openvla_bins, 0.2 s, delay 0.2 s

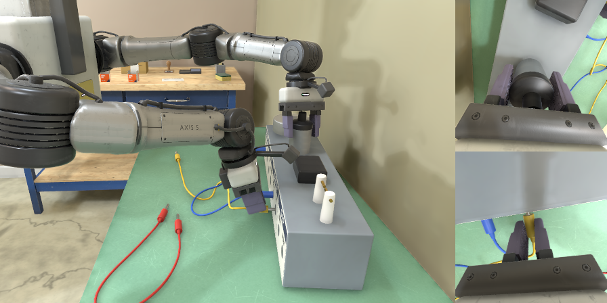R 58 108 706, 32 88 35, -4 38 -92, 14. L 175 -47 810, 3 99 14, -99 4 -13, 52. Base. Camera 1253, 1 -92 -39

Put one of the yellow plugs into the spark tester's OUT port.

134 128 128 128 128 128 0 128 128 128 128 130 129 114 128 128 128
